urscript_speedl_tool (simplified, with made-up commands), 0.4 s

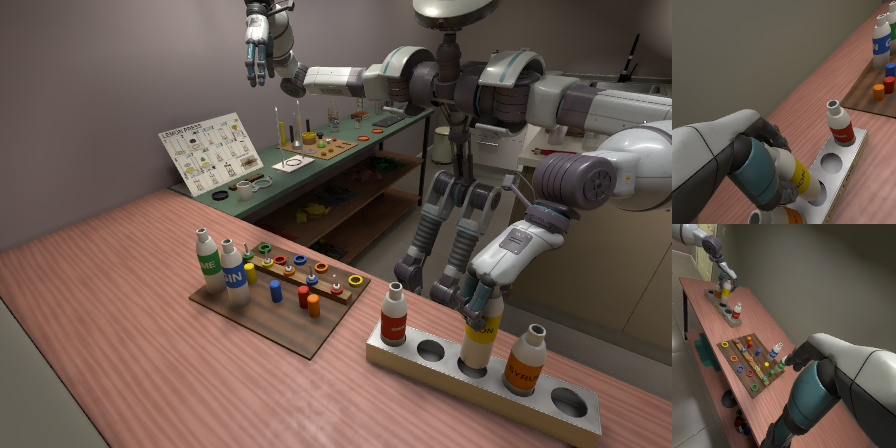R -227 160 1162, 0 100 0, -11 0 -99, 119, tips 21 -14 152, 30 130 154, 6 130 155. L 248 458 446, 0 100 0, 84 1 55, 44, tips 22 -25 153, 34 -89 155, 9 -89 154. Base. Camera 677, -2 52 85, 100 4 0

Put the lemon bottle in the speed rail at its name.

right: speedl(in_tool([0.000, 0.000, 0.000, 0.00, 0.00, 0.00]), a=5)
right: rq_move(0)
right: set_thumb([0.000, 0.000, 0.000])
right: set_index([0.000, 0.000, 0.000])
right: set_middle([0.000, 0.000, 0.000])
left: speedl(in_tool([0.000, 0.009, 0.033, 0.00, 0.00, 0.00]), a=5)
left: rq_move(194)
left: set_thumb([0.000, 0.000, 0.000])
left: set_index([0.000, 0.000, 0.000])
left: set_middle([0.000, 0.000, 0.000])
set_base([0.000, 0.000, 0.000])
